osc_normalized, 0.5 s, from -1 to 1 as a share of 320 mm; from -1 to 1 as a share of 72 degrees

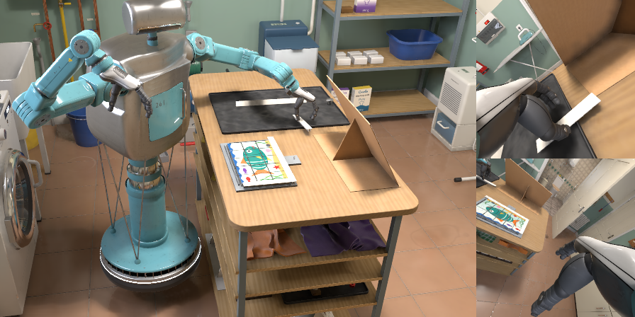R 360 -400 363, 0 0 -100, 92 38 0, 96, tips 15 -12 123, 21 106 124, 4 106 125. L 524 443 47, 7 -6 -100, -65 -76 -1, 46, tips 15 -16 124, 23 -77 125, 6 -78 125. Base. Camera 1395 -1398 1050, -47 72 -52, 83 56 2

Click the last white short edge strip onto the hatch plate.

[0.000, 0.000, 0.000, 0.000, 0.000, 0.000, -1.00, 0.000, 0.000, 0.000, 0.000, 0.000, 0.000, 0.000, 0.000, 0.000, -0.028, -0.020, -0.002, -0.003, 0.003, 0.000, 0.04, 0.000, 0.000, 0.000, 0.000, 0.000, 0.000, 0.000, 0.000, 0.000, 0.000, 0.000, 0.000]
